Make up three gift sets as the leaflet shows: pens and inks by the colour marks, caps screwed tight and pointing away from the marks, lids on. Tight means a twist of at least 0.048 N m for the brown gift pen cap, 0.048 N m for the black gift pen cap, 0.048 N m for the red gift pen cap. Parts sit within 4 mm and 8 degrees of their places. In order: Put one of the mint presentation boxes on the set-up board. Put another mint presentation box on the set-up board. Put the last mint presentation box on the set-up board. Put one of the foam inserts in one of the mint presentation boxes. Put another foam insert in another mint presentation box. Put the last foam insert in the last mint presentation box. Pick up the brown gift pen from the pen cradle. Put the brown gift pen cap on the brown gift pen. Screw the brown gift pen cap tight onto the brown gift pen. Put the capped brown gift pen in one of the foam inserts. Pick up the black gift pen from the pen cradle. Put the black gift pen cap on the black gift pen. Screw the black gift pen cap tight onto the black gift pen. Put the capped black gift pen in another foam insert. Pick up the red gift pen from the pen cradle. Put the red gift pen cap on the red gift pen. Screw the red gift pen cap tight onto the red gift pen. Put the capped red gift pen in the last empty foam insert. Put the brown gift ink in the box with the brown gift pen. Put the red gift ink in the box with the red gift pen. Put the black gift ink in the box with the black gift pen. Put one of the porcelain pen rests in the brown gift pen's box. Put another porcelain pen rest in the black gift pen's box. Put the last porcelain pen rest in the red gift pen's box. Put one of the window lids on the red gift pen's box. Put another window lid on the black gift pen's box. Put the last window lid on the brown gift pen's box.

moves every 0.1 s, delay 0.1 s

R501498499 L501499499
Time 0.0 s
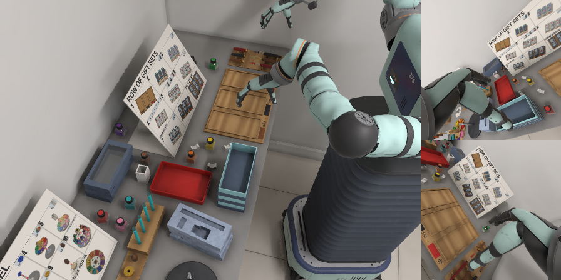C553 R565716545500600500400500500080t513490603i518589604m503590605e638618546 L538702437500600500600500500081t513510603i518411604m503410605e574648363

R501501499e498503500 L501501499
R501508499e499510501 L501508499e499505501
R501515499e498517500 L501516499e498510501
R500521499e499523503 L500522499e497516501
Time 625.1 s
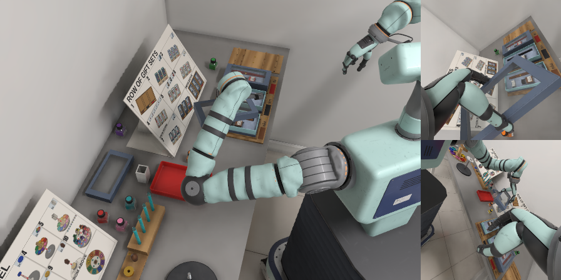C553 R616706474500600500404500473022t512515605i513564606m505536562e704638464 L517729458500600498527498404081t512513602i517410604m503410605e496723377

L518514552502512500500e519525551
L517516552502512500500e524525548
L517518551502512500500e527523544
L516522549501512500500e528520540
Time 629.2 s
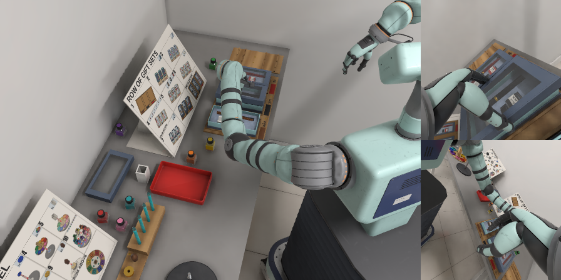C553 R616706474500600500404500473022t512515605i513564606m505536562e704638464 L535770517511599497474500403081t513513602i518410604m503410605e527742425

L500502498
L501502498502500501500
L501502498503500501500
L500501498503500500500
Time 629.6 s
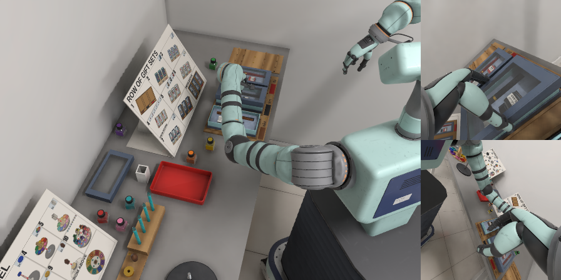C553 R616706474500600500404500473022t512515605i513564606m505536562e704638464 L535772517510600500474503404081t513513602i518410604m503410605e527744423

L500501498503500500500
L501500499503500501500
L501499499
hold
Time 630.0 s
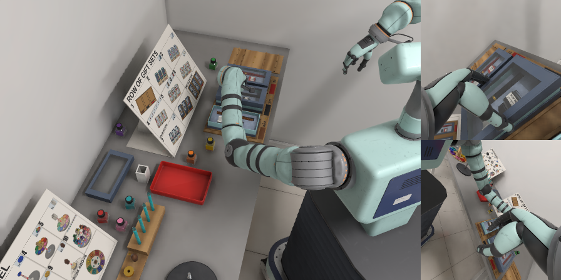C553 R616706474500600500404500473022t512515605i513564606m505536562e704638464 L535773517509599504474506404081t513513602i518410604m503410605e527746422

hold
L500501499
L500504499
L501506499
L501505499
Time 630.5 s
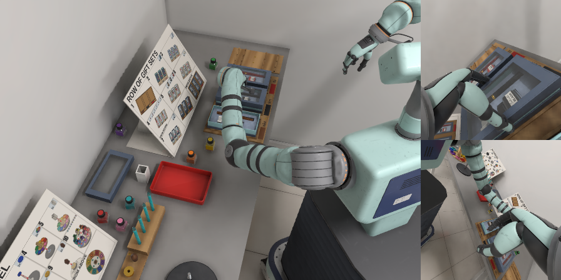C553 R616706474500600500404500473022t512515605i513564606m505536562e704638464 L535775517509599503474506404081t513513602i518410604m503410605e527746422

L500504499
L500503499
hold
Lt500491502i500506502
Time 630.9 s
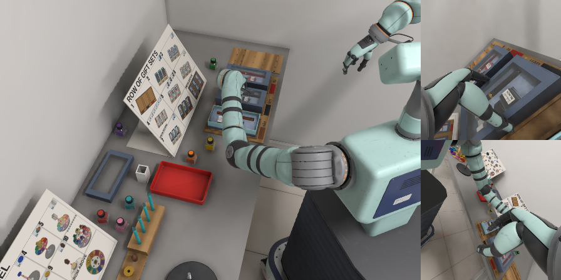C553 R616706474500600500404500473022t512515605i513564606m505536562e704638464 L535777517509599504474506404081t513513602i518410604m503410604e528747421

Lt500497501i500502501m500501500
Lt500501500i500499500m500499500
Lt500502499i500499500m500499500
Lt500502499i500498499m500498499
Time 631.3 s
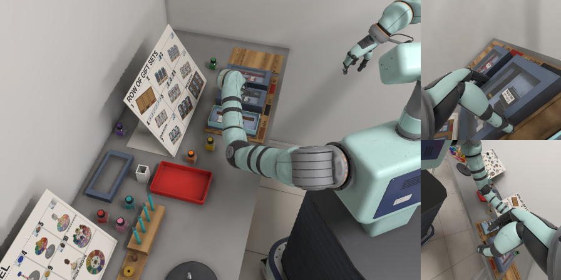C553 R616706474500600500404500473022t512515605i513564606m505536562e704638464 L535777517509599504474506404081t513515602i518408603m503409604e528747421

Lt500502499i500498499m500497498
Lt499505497i500494496m500494496
Lt500504497m500495497
Lt500502498i500497497
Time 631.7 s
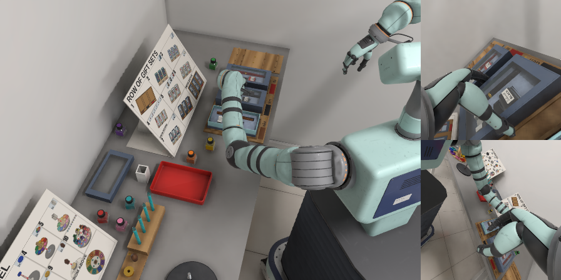C553 R616706474500600500404500473022t512515605i513564606m505536562e704638464 L535777517509600503474506404081t512518600i518405601m503405602e528747421

hold
Lt500499500m500499500
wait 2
L501495499
L501491498i500500501
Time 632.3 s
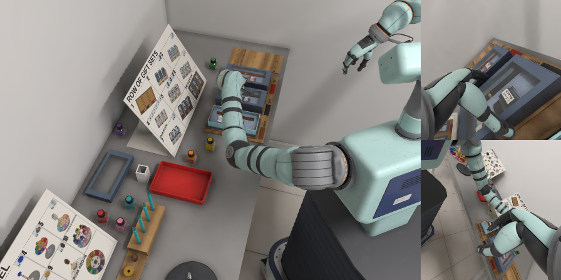C553 R616706474500600500404500473022t512515605i513564606m505536562e704638464 L535777517509599503474506404081t513518599i518403599m503402601e528747421

L500483497
L501474495500499500500t500501500i500499500m500499500
L503467488500495501500m500499499e494498496
L506463478500490501500t500502499m500499499e492501490
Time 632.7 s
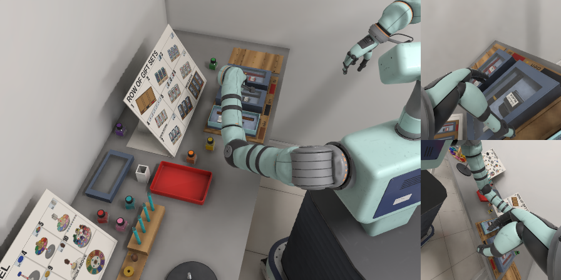C553 R616706474500600500404500473022t512515605i513564606m505536562e704638464 L535770516509600504474506403081t513518599i518402600m503402601e526745421

L506463467499485502500e488503483
L505467459499482503500e487504480
L501473457499480503500
L495479456498478503500
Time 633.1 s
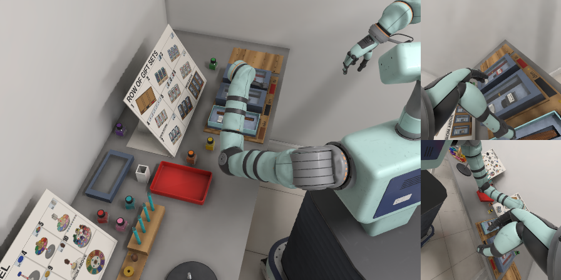C553 R616706474500600500404500473022t512515605i513564606m505536562e704638464 L537755503505600505495506400081t513520598i518402599m503401600e521747413

L490484456497478503500
L485487458497478503500
L480489459497477503500e487495481
L476492459497477503500
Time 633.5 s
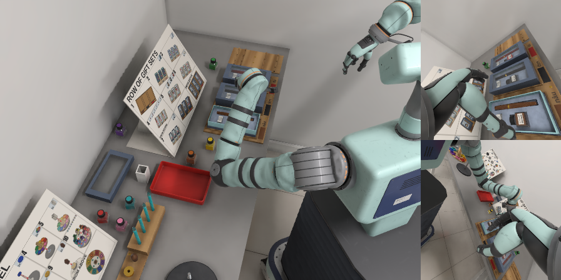C553 R616706474500600500404500473022t512515605i513564606m505536562e704638464 L533748484498600504528504404081t513520598i518402599m503401600e514747404

L472495461496477503500
L467497463496477503500
L462500464496478503500e475473468
L458502465495478502500
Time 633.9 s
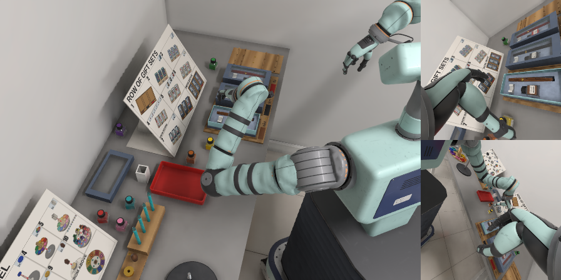C553 R616706474500600500404500473022t512515605i513564606m505536562e704638464 L520746467494600499559503419081t513520598i518402599m503401600e507742393

L454503468496478502500
L452505471496479502500e493489472
L451507473496481502500e498496476
L450509475496482502500e500499480
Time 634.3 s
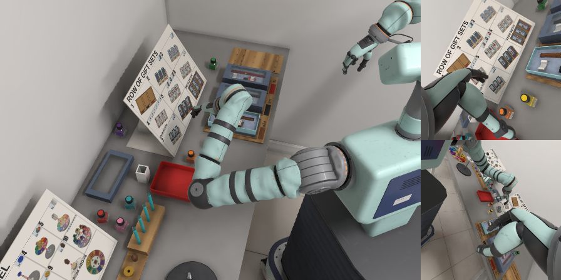C553 R616706474500600500404500473022t512515605i513564606m505536562e704638464 L497749452493599490583501445081t513520598i518402599m503401600e500733375

L450510476497485501500e501502483
L449510478498487501500e502503485
L448512480498490501500
L448512481498493501500e504506492
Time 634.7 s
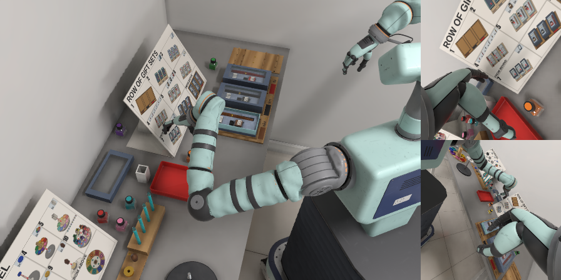C553 R616706474500600500404500473022t512515605i513564606m505536562e704638464 L477753443495599485593499463081t513520598i518402599m503401600e500733370

L448514481499496501500e504506494
L449515483
L449516484
L448517486500500502500
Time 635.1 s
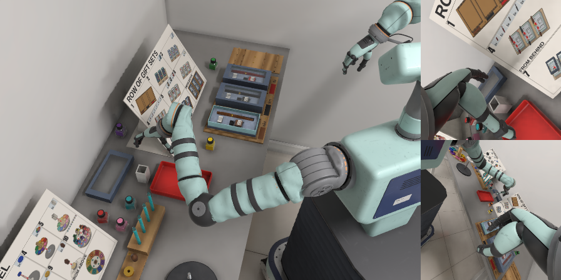C553 R616706474500600500404500473022t512515605i513564606m505536562e704638464 L451761435497599483595498469081t513520598i518402599m503401600e500733367

L449519487
L450522489
L453522490
L457520491
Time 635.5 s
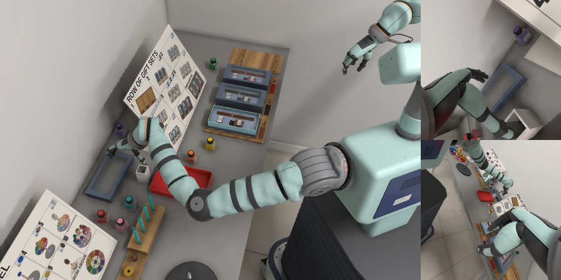C553 R616706474500600500404500473022t512515605i513564606m505536562e704638464 L428770430496598483595498470081t513520598i518402599m503401600e499731373

L468515493
L480510495
L491504497
hold
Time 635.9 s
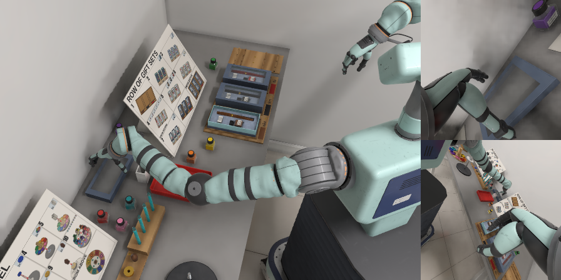C553 R616706474500600500404500473022t512515605i513564606m505536562e704638464 L416776428496599483595499470081t513520598i518402599m503401600e498729381

hold
hold
hold
hold
L502498500
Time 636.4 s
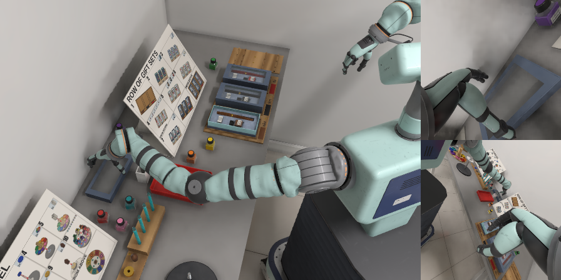C553 R616706474500600500404500473022t512515605i513564606m505536562e704638464 L416777428495598483595500469081t513520598i518402599m503401600e498729381

hold
hold
L502503499
L503508498
L503513498
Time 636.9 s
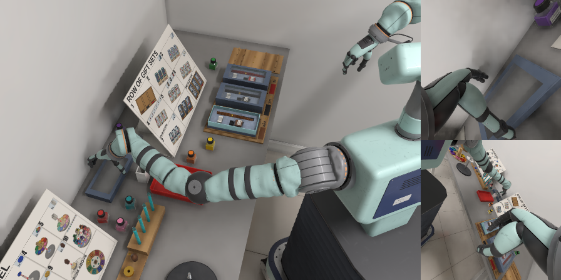C553 R616706474500600500404500473022t512515605i513564606m505536562e704638464 L416777428495598483595500469081t513520598i518402599m503401600e498729381

L502516499
L502512499
L502506499500499501500
hold
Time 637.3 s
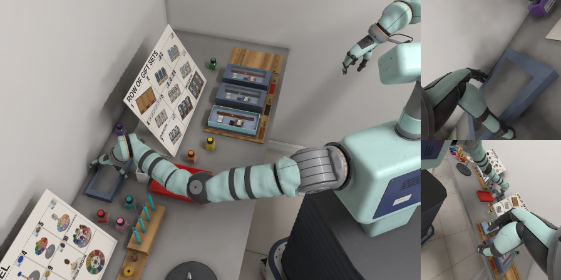C553 R616706474500600500404500473022t512515605i513564606m505536562e704638464 L416784427495598483595500470081t513520598i518402599m503401600e499732382

hold
hold
Lt500495503i500507504m500505503
Lt500490506i500512506m500511506
Lt500489506i500513506m500512505
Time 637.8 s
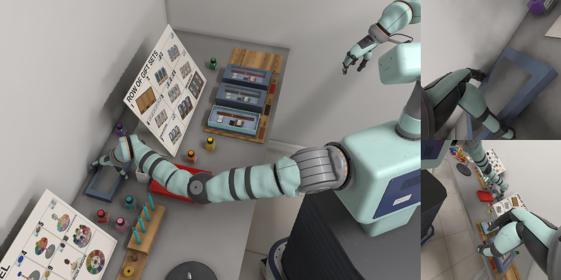C553 R616706474500600500404500473022t512515605i513564606m505536562e704638464 L416785427495598483595500470081t513520598i518403600m503402600e499732382

Lt500495502i500502500m500508502
Lt501499499i499504501m500497498
Lt501494501i499506502m500496498
Lt501492502i499508503m500499499
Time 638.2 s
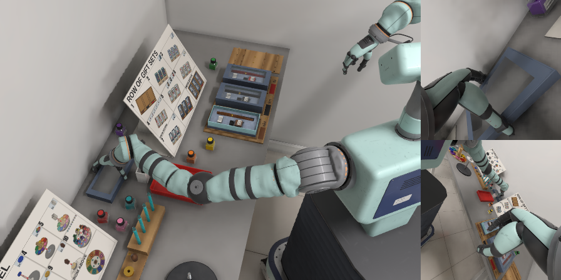C553 R616706474500600500404500473022t512515605i513564606m505536562e704638464 L416785427495598483595500470081t512516601i518408602m503411604e499732382

hold
Lt500491503i500510504m500504502
Lt499493502i500511504
Li500512504m500502501
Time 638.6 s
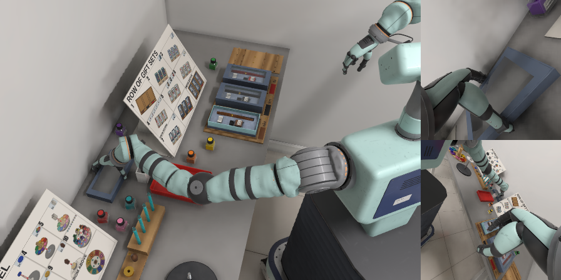C553 R616706474500600500404500473022t512515605i513564606m505536562e704638464 L416785427494598483595500470081t513513601i518407603m503410603e499732382

L501499499i500512504
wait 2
L501497499
L501494499500501499500
L501492499
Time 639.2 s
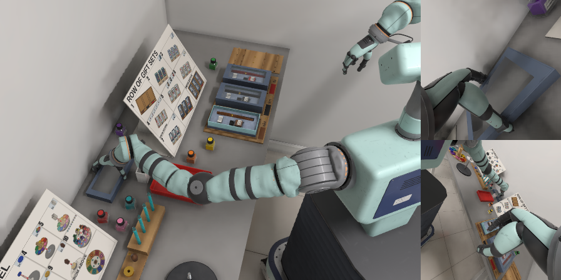C553 R616706474500600500404500473022t512515605i513564606m505536562e704638464 L416784427494598483595500470081t513513602i518407603m504410604e499732382

L501492499
L502494499
hold
hold
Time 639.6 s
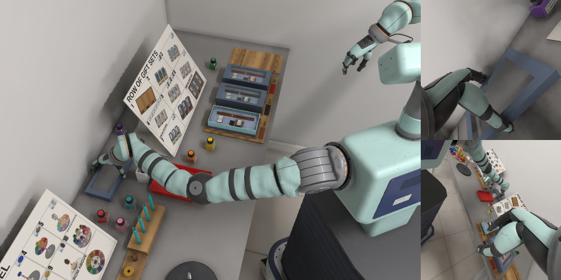C553 R616706474500600500404500473022t512515605i513564606m505536562e704638464 L416783427495598483595500469081t513513602i518407603m504410604e499731382

hold
L501491500
L501483499
L503473499500501501500
L506466498500503501500
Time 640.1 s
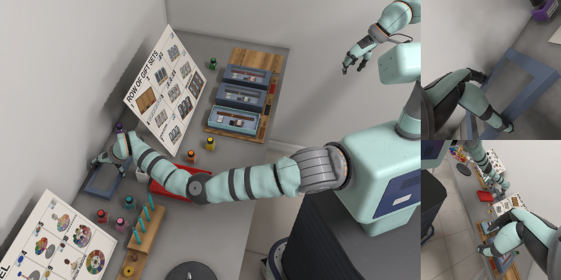C553 R616706474500600500404500473022t512515605i513564606m505536562e704638464 L416780427495598483595500469081t513513602i518407603m504410604e498730381

L513467496500508500500
L521473494500514499500t499493501i500513504m500505501
L529477492500518499500
L535480490500521499500
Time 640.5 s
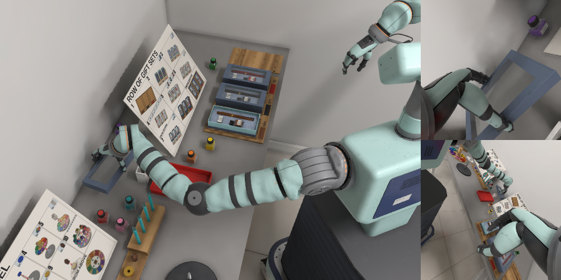C553 R616706474500600500404500473022t512515605i513564606m505536562e704638464 L421767426492598484591501458081t513512602i518409603m504410604e498728370

L540480489500523499500
L543479488500523499500
L546479488500523499500
L548479488500523499500
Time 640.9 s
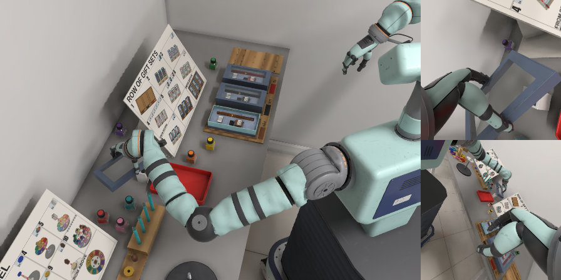C553 R616706474500600500404500473022t512515605i513564606m505536562e704638464 L437758421487598487572501431081t512512602i519409604m504411605e501725350

L550480488500523499500
L552482488500523498500
L553485490499523498500
L554487492499522499500
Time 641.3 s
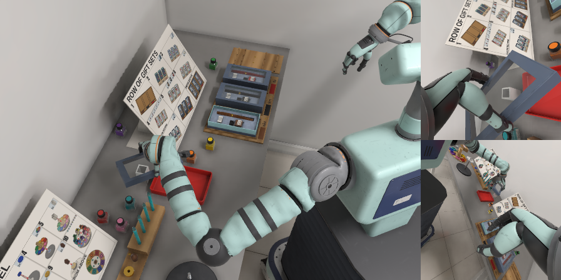C553 R616706474500600500404500473022t512515605i513564606m505536562e704638464 L462749416483598493540501408081t512512602i519409604m504411605e509723332

L555490495500522499500
L555492499500523498500e511503488
L553494507500523498500e504502496
L550496514500523499500e497499504
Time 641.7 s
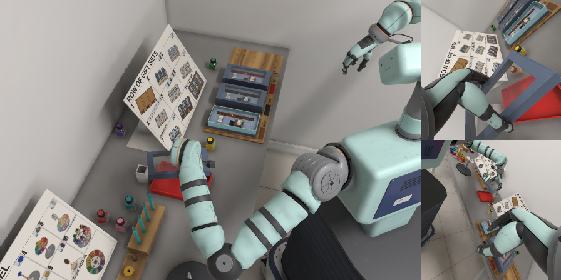C553 R616706474500600500404500473022t512515605i513564606m505536562e704638464 L485746415481598499507500400081t512512602i519409604m504411605e514724326

L546499523500521499500e489496512
L542500532500518499500e481493522
L536501539500513499500e475491532
L531502545500507499500e472488540
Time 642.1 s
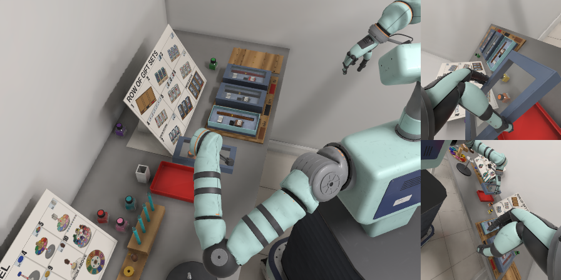C553 R616706474500600500404500473022t512515605i513564606m505536562e704638464 L502746424482598503480499402081t512512602i519409604m504411605e509723331

L527505549501503499500t501493502i498512503m500504501e473487547
L523506550e477491552
L520508551e482501556
L518510552e490515558
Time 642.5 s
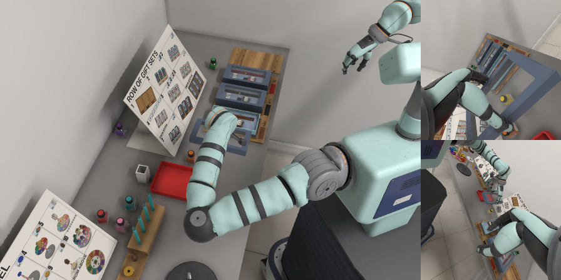C553 R616706474500600500404500473022t512515605i513564606m505536562e704638464 L515749448482598503474499403081t513513602i518410604m504412605e496717358

L516512551e498526556
L516515549e506531555
L515518545t498492502i500510503
L513520540
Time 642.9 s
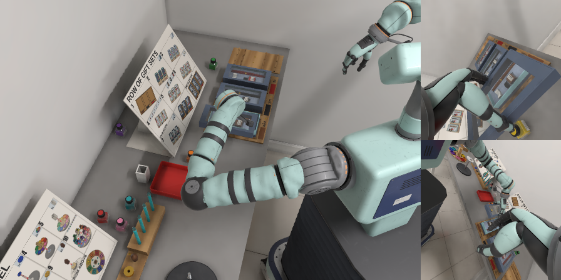C553 R616706474500600500404500473022t512515605i513564606m505536562e704638464 L521755467483598503474499403081t514513602i517410604m503411605e496726376

L511521533
L509520526
L507515518
L505509512
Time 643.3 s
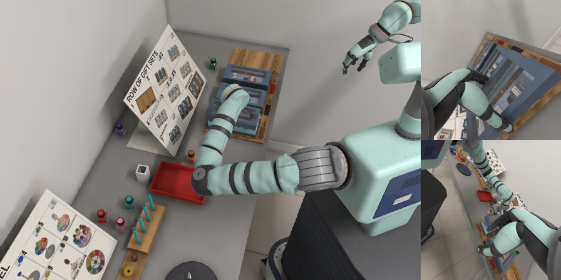C553 R616706474500600500404500473022t512515605i513564606m505536562e704638464 L526765482483598504474499404081t513513602i518410604m503411605e502735391

L503504506
hold
hold
hold
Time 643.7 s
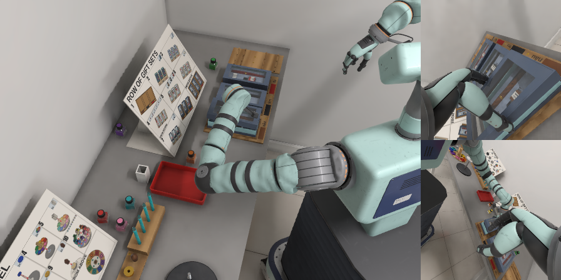C553 R616706474500600500404500473022t512515605i513564606m505536562e704638464 L527768486483598505474500404081t513513602i518409604m503411605e504737393

hold
hold
L499498499
hold
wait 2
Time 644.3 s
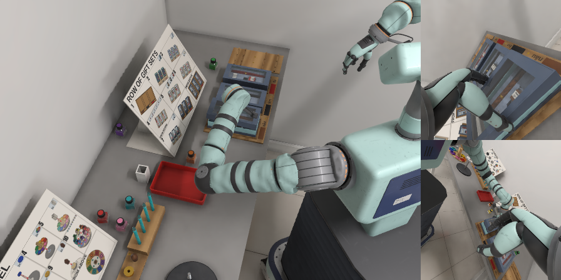C553 R616706474500600500404500473022t512515605i513564606m505536562e704638464 L526768486483598505474500404081t513513602i518409604m503411605e504737393

L502500500500500499500
L503501501
L504501502500500499500
L504501502500500499500
L502501501
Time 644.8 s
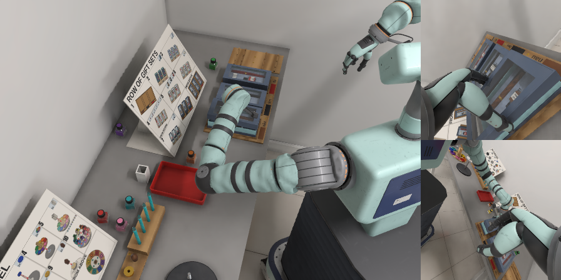C553 R616706474500600500404500473022t512515605i513564606m505536562e704638464 L527769486484599504474500403081t513513602i518409604m503411605e504738394

L501502499
L501502499
L501501499
L500500499
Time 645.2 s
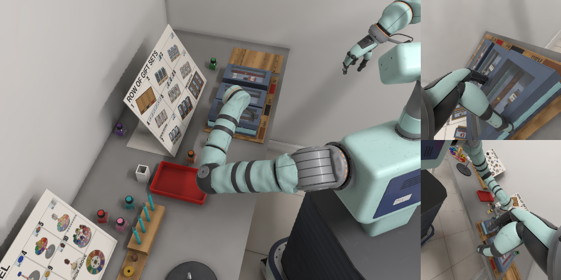C553 R616706474500600500404500473022t512515605i513564606m505536562e704638464 L528770487485599504474500403081t513513602i518409604m503411605e505739394

L500500498
L499499498
L499499498
L499500498
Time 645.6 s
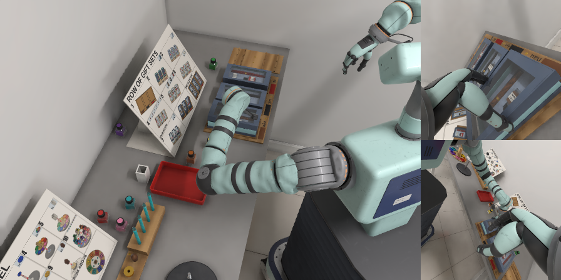C553 R616706474500600500404500473022t512515605i513564606m505536562e704638464 L527771486485599504474500403081t513513602i518409604m503411605e505739393

L499500498500500499500
L500501499501500499500
L500503499501500499500t498494501i500511503m500505501
L500503498502500499500
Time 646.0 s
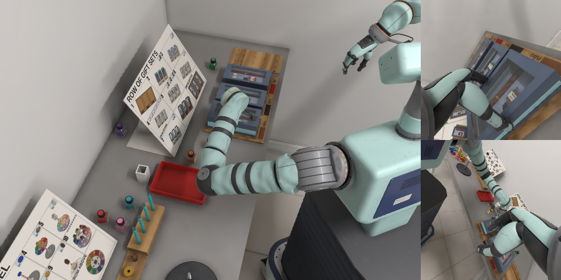C553 R616706474500600500404500473022t512515605i513564606m505536562e704638464 L527772486486599505474501403081t513512602i518409604m504411605e505740392

L500502498503500498500
L500501499503500498500
L500501499502500498500
hold
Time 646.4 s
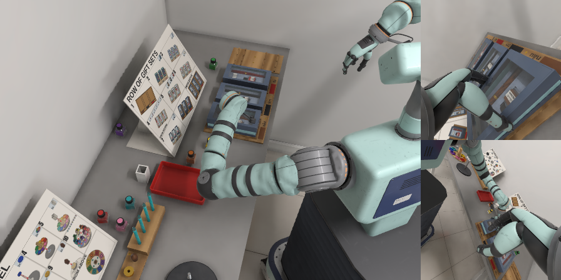C553 R616706474500600500404500473022t512515605i513564606m505536562e704638464 L527774486489599509474505404081t512512602i518409603m504411605e505741390

hold
L501498499
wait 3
L501501499
L501504499
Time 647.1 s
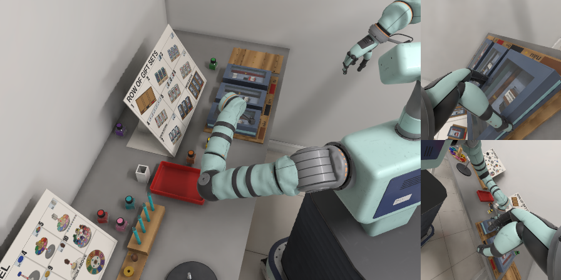C553 R616706474500600500404500473022t512515605i513564606m505536562e704638464 L527774486490599509474506404081t512512602i518410604m504411605e506741390

L501506499
L501506499
L501504499
L501503499
